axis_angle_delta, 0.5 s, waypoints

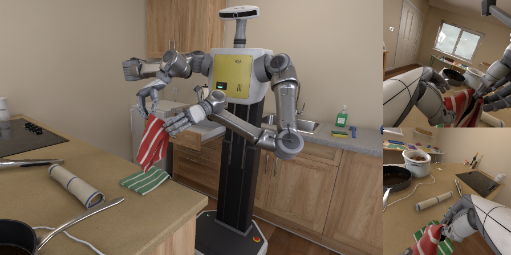R 626 -82 1188, 15 25 -96, 51 -85 -14, 1, tips 17 42 135, 25 59 135, 6 59 135, -11 54 132. L 599 -3 1159, 51 -67 -54, -83 -54 -13, 53, tips 13 -16 134, 25 -86 135, 6 -85 136, -11 -86 131. Base. Camera 1222 557 1400, -78 -56 -28, -60 80 4

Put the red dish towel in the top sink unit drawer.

right position: 0.0 0.0 0.0; gripper: 0.0; thumb: 0.0 0.5 -0.2; index: -0.1 -0.2 -0.1; middle: 0.1 -0.2 -0.1
left position: 0.8 -1.1 -0.9; thumb: -0.1 0.0 0.0; index: 0.0 0.1 0.0; ring: 0.0 0.0 0.0
base: 0.0 0.0 0.0
